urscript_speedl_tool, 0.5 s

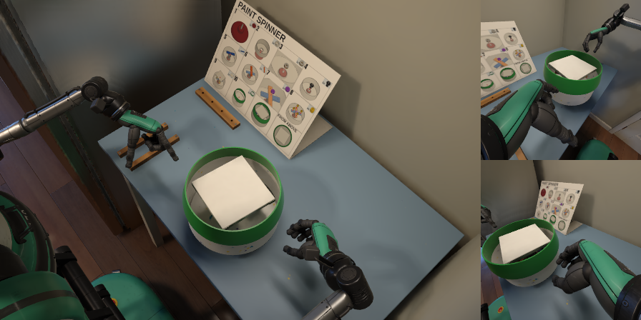R 121 923 365, -60 77 22, 33 -1 94, 24, tips 15 27 124, 21 66 125, 4 66 125, -13 67 122, -27 69 109. L -217 923 580, 12 77 -63, -98 1 -17, 72, tips 15 12 123, 15 -106 124, 6 -44 74, -10 -41 66, -20 -34 61. Base. Camera 1096, 1 85 53, 100 -1 0

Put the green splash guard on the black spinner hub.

halt
